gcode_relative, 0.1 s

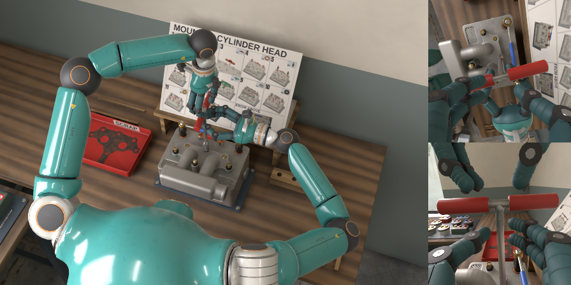R 479 -2 297, 6 100 1, 100 -6 0, 22, tips 0 -20 146, 12 19 147, -12 19 146. L 476 0 366, 0 0 -100, 94 -34 0, 36, tips 0 27 146, 12 -26 147, -12 -26 147. Base. Camera -427 -299 1531, 55 17 -82, 27 -96 -2

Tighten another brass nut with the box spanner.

T1 G91 G1 X0.0 Y0.0 Z0.0 A0.0 B0.0 C0.0 S22.4
T2 G91 G1 X1.3 Y0.0 Z-0.1 A0.0 B0.0 C12.8 S36.0
